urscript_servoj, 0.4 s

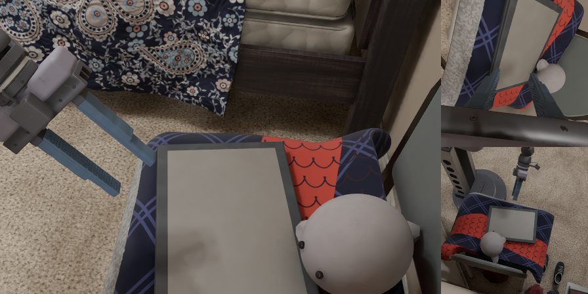R joints 4 49 119 -80 46 54, 396 -220 668, -3 -71 -70, 31 -67 67, 56. Torso joints 667. Camera -19 -375 1146, 71 6 -70, 13 -99 5
servoj([0.0742, 0.8629, 2.0713, -1.4031, 0.8079, 0.9347])
rq_move(143)
set_torso([0.667])

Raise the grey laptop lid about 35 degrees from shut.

servoj([0.1019, 0.9784, 2.0868, -1.7552, 0.7951, 1.3566])
